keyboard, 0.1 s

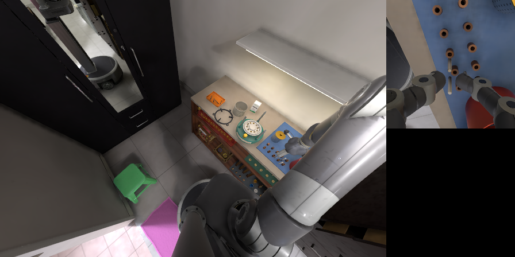R 566 801 256, 0 100 0, 94 0 35, 12, tips 0 -19 176, 30 125 156, 0 17 178, -30 125 157. Base. Camera 906, 0 88 48, 100 0 0

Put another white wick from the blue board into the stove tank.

> a1 f1 s1
